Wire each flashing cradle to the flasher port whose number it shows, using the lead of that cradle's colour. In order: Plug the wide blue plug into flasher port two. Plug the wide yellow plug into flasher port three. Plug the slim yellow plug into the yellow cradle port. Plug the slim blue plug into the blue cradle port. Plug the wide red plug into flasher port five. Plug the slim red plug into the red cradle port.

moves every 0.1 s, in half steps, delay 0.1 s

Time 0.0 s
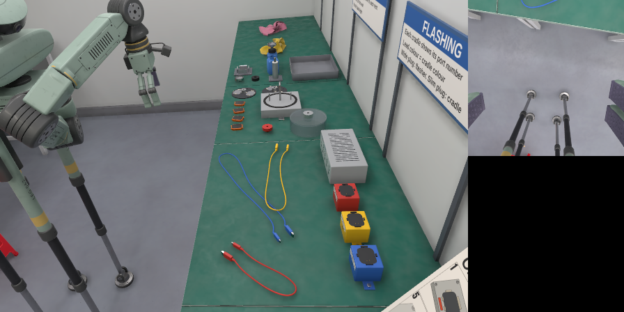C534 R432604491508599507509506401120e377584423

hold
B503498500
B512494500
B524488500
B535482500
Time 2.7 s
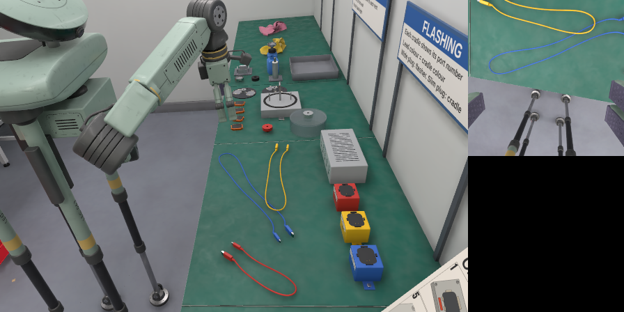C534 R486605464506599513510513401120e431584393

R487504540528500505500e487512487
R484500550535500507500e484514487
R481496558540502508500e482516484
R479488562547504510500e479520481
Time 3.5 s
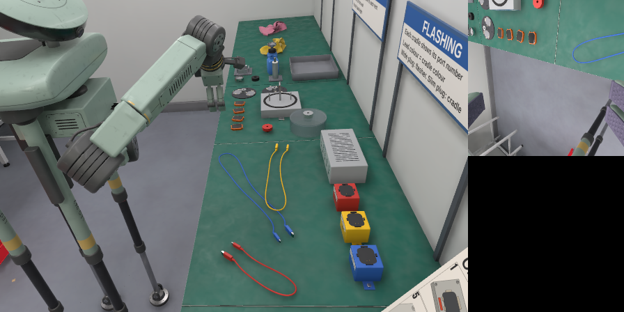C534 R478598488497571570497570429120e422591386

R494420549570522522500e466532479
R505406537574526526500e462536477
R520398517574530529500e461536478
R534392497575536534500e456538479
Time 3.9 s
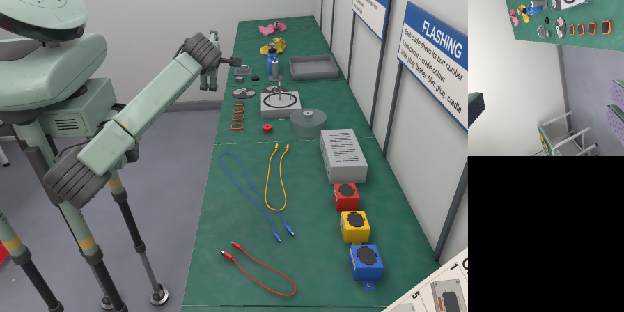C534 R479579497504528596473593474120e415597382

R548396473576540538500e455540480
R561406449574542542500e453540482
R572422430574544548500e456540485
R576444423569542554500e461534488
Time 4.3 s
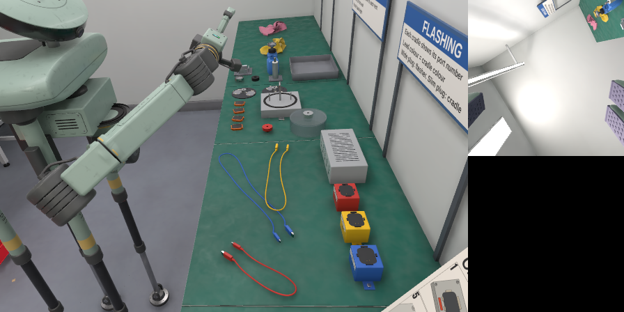C534 R491559487532482593447578533120e406604379

R577470427565538563500e471524493
R574500436562534568500e479520494
R572532437560534575500e482520494
R565564438553534578500e483518496
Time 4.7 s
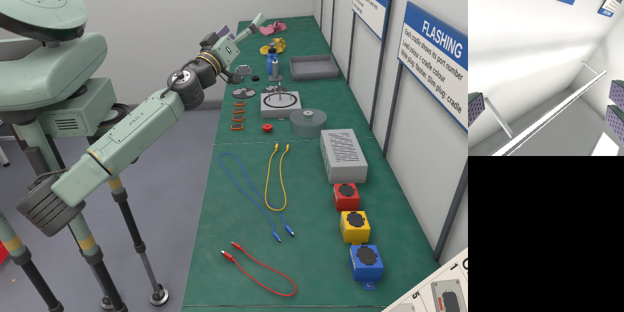C534 R507559473566470569436524573120e401609378

R552590438548534580500e482516497
R537620448541530583500e480510498
R518632456533528580500e484508500
R503638463523528574500e488502502
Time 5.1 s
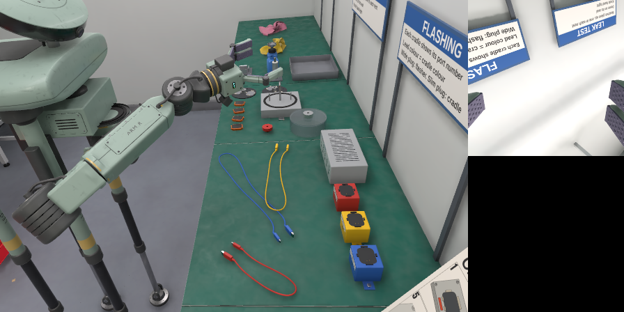C534 R515581462589498545457466584120e397612377

R496626470507528567500e498488501
R494602471488524554500e512474505
R493578470472518544500e519468505
R488562471467514538500e526468507
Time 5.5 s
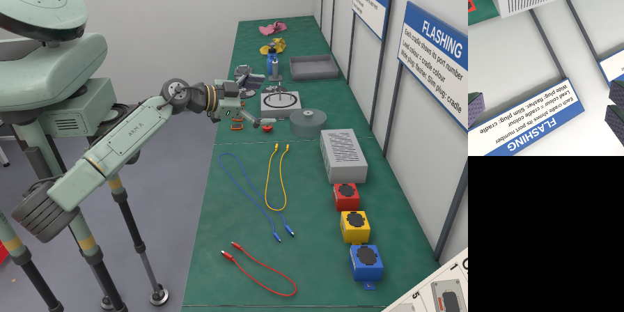C534 R514604455589537527489459591120e399610377

R483554473468510537500e528468508
R477548475470508536500e525468508
R472538476472506532500e522472508
R469534479475504529500e521480506
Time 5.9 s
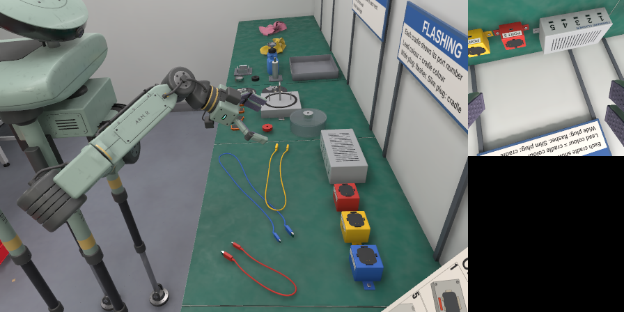C534 R509614450578562511503479598120e404604379

R472528482478502526500e518482506
R473522483480502522500e516482507
R476516486484502518500e512484505
R478512490487500516500e509486505
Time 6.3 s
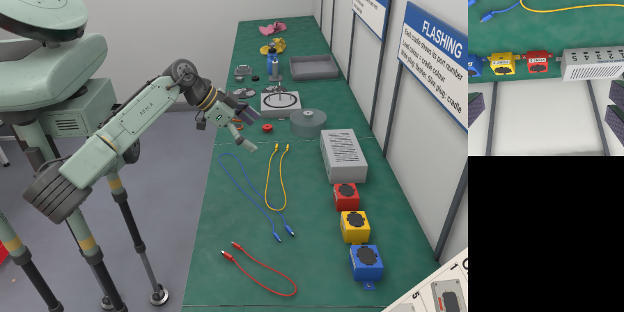C534 R503619446566575500506494600120e407601380

R485508492489500512500e508490504
R491504495494500508500
R496502498
hold
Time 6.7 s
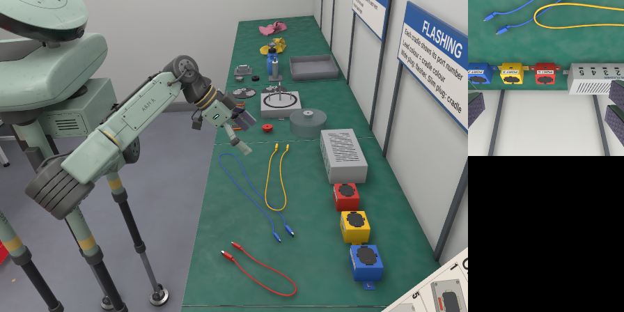C534 R500621445562579496506500600120e408599381

hold
R500500500
hold
R502502499500504503500
R506510492500510506500
R513522484502518512500
R522536474503530519500e543488508
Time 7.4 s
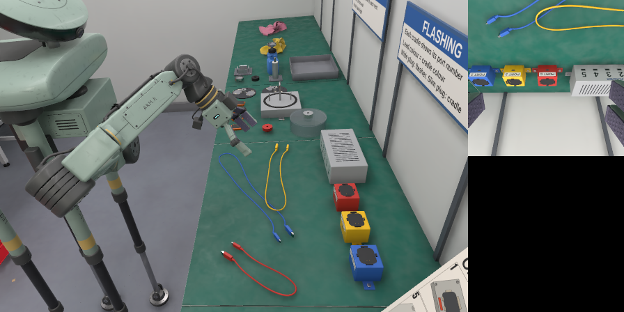C534 R501622444559580494511500599120e410597382

R530550464505542525460e565496509
R538562455509550529460
R543570448514556532460
R543572446517560533460
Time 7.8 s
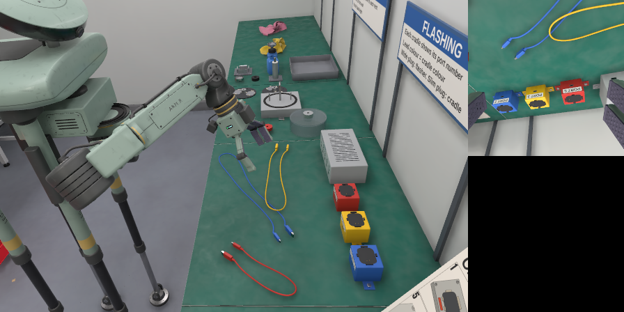C534 R508633436538591483541500591111e423596384

R543572443520562530460
R543572443525560526460e550526507
R540570445526556522460e541536502
R533560452523548518460e531538500
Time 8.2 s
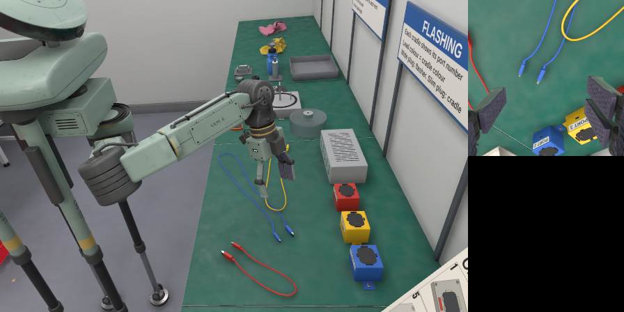C534 R517649424510599488576500565075e434601386

R526548460519540513465e526534499
R518530475514526507500
R511518485508516504500
R505508493503506500500
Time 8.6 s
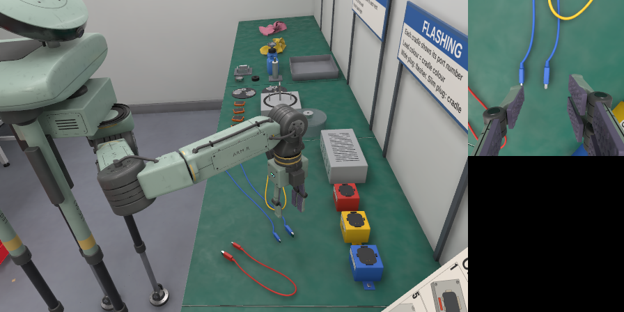C534 R522658417499600500590501543039e438607386

hold
hold
hold
hold
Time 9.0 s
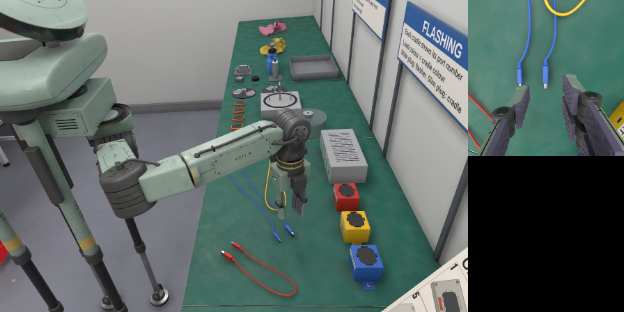C534 R523658416500600500591500542036e438607386

R493512501505500488482
R487526503511500475500
R480542504518500462500
R478550508521500454500e383580454
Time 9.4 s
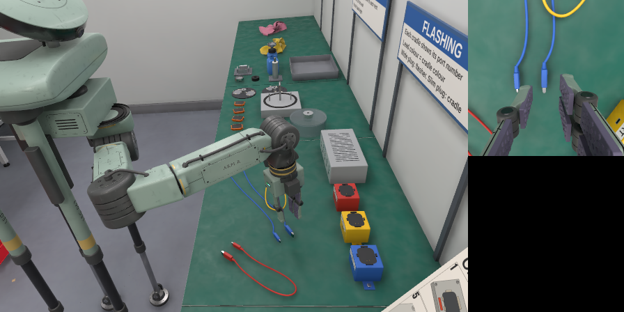C534 R520663417516599507590483541021e427614380

R478544508519500458500e395580468
R484532508516498469500e416570481
R491524505509498482500e451546491
R497518500503500495500e486518499
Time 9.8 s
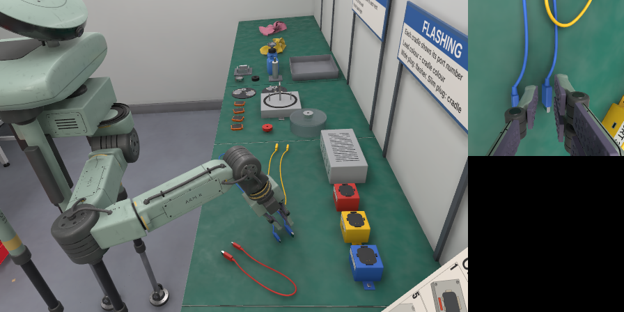C534 R517671418539591517582458538018e410628375

R500512500
R500510500
R500508500
R500508500
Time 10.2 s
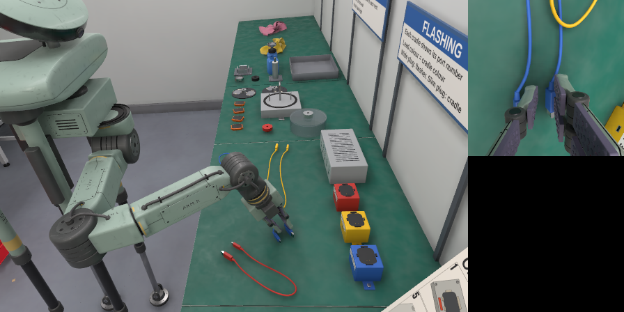C534 R517673418539591518582458538018e409629375

R501504502
R504502502
R511502504500498500500
R516504507498494501500
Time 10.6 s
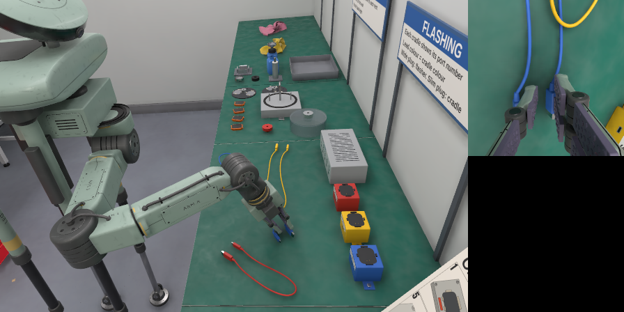C534 R518673418539590518582457538018e410629375

R519508507495492512500
R519510507490492522500
R518508509486494530500
R516504507483496533500
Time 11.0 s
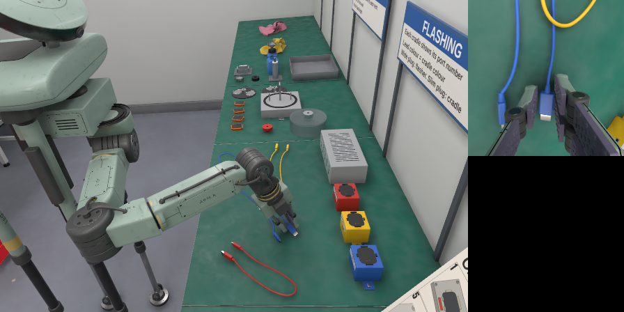C534 R522675420526596514584471545018e423625377

R516500507480498535500e591442534
R512502505480498535500
R507502505485500526500
R504502502492500515495
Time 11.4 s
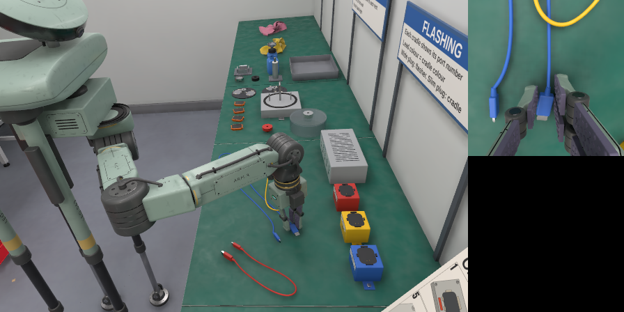C534 R524675421503600502587497548018e440615384

R503502500
hold
R500504500
hold
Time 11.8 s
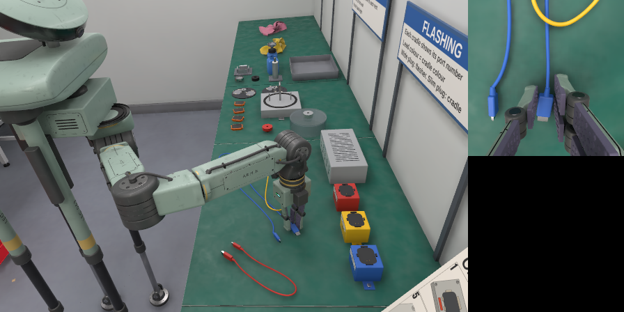C534 R525675421500600500588500548017e442615385

hold
R500502500500500500505
hold
hold
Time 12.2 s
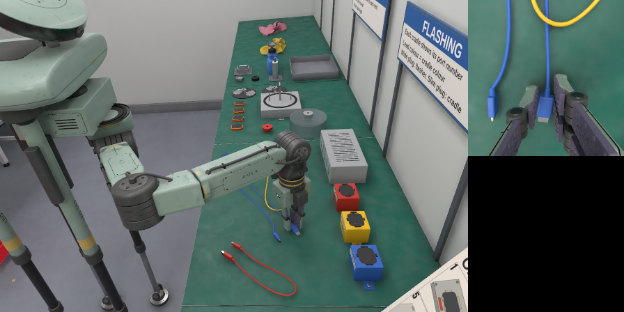C534 R525676422500600500588500548016e441615385

hold
hold
R500498500500500500490
R500496500
R500490500
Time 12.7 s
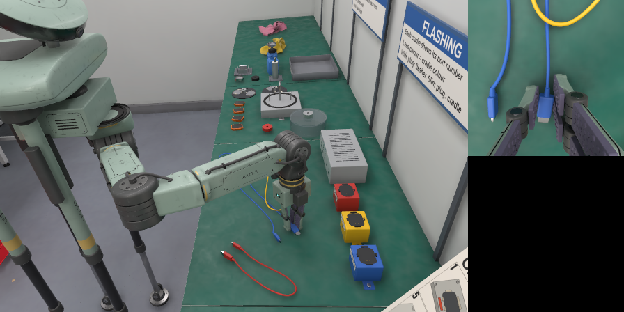C534 R524676422500600500588500548015e441615385

R500484500
R500476500
R501470502
R502472512498496494500
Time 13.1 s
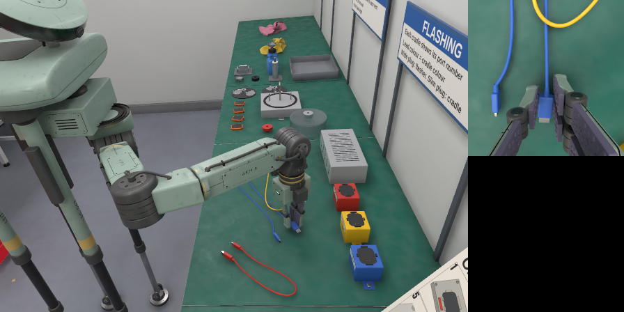C534 R524672422500600500588500548015e441613386

R503476526494490487500
R506476547489480475500e486478499
R511468572488472463500e483474499
R513468593487462459500e493482501
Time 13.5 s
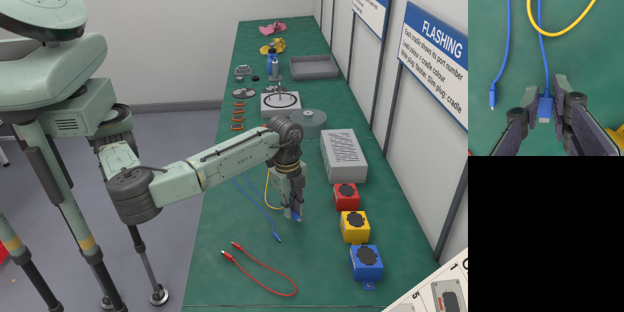C534 R526666429514599495582492557015e439609386

R517472608487454459500e507492505
R522484617490452466500e527498514
R525492620492452475500e547502525
R526498622493452488500e565500537
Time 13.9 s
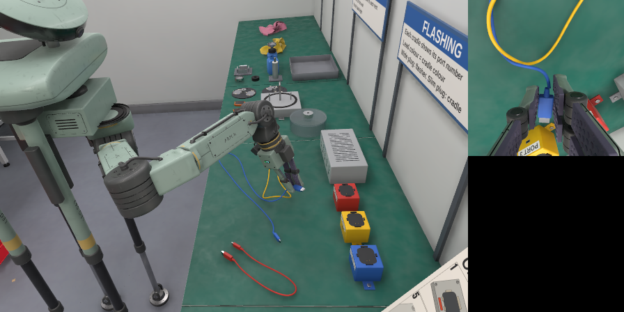C534 R529661452541591496555479581015e445608389

R526500619493456498500e576496551
R528502617493460511500e588496567
R529504619491460521500e598498585
R533510614490462529500e600502601
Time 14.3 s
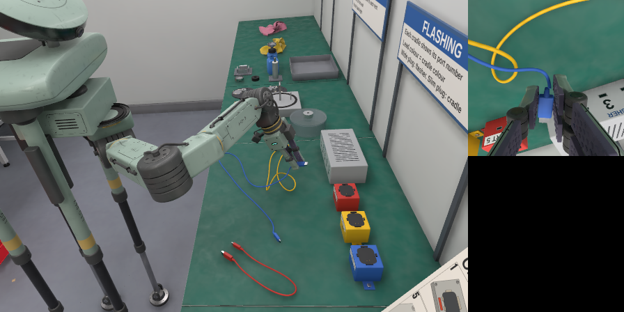C534 R535661477539592504527485595015e463607403

R534516610489466533500e599506618
R535524591487472532500e584514615
R536530571489476525500e565520602
R533532543493484516500
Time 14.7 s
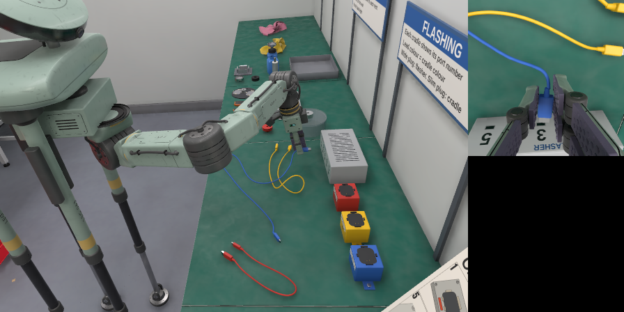C534 R543665499516599502505497600015e481609427

R528530518496492508500
R521522503
R514514498
R507506499
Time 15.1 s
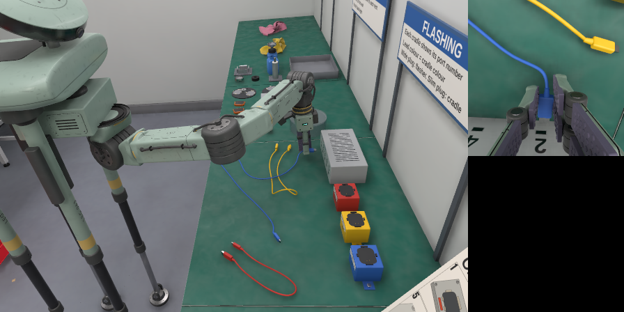C534 R548671503509600500500500600015e485613433

hold
hold
R502500499
R506500498500502500500
R509500498
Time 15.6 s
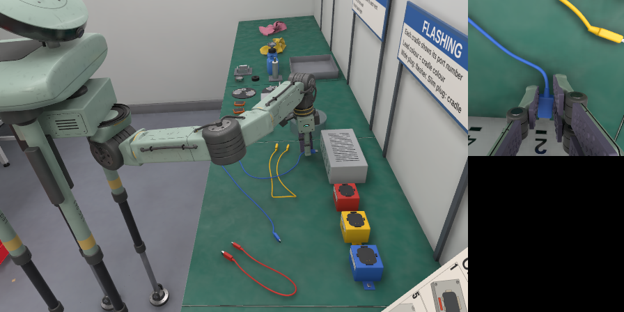C534 R549671502510600500500500600015e485613433

R510500497
R512500495
R512500498
R510500499
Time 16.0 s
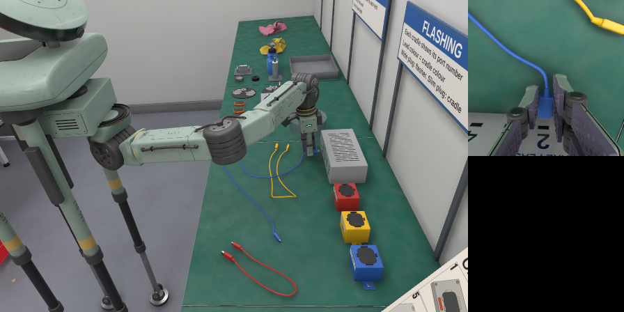C534 R551671502510600500501500600015e485614434

R510500499
R510500499
R510500499
R510500499499502498500
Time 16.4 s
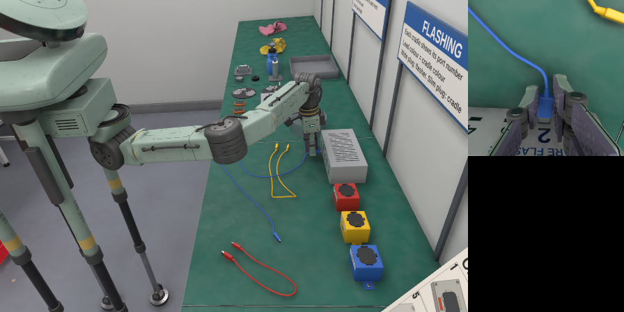C534 R553671502510600500501500600015e486614436

R513500500
R514500498
R517500499
R520500499
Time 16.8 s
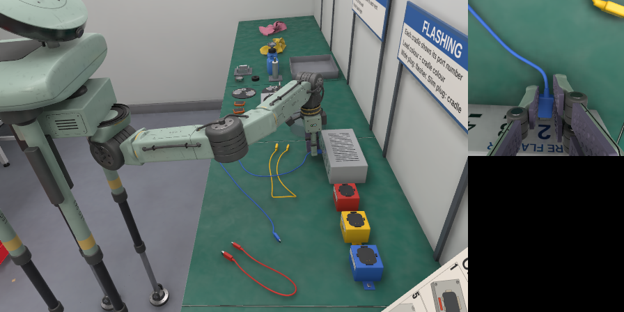C534 R554671502509600499501500600015e486614437

R520500499
R517500499
hold
R517500499
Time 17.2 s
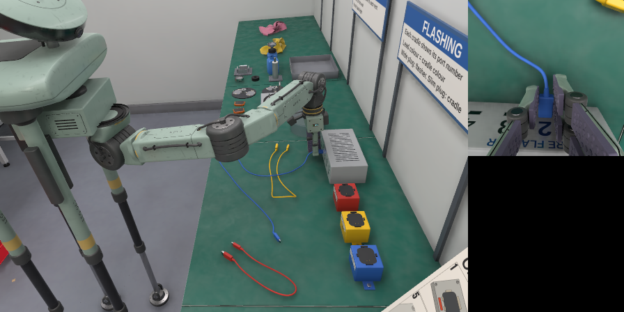C534 R555671502508600499502501600015e487615438

hold
hold
R510500499e497488497
R504500499e495488491
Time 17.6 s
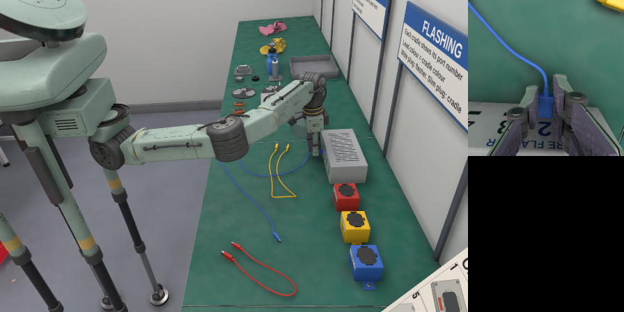C534 R555671502508600499502501600015e487614438

R500500500
R497498500
R497498500
R497498500500498500500
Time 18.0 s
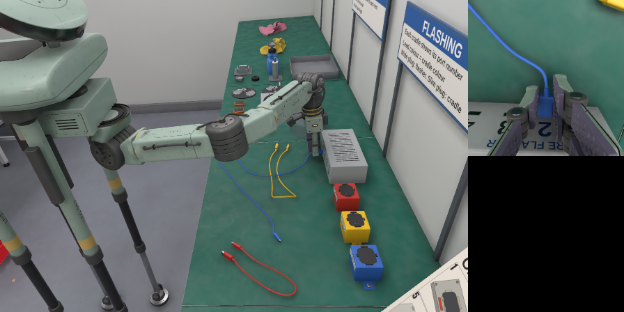C534 R555672502510599500502500600015e486613437

hold
hold
R500500500500500500500
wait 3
R500500500500500500510
hold
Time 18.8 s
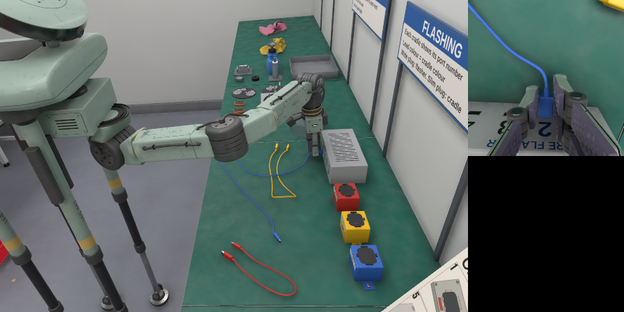C534 R555672502510599500501500600015e486614437

hold
hold
hold
R496494501
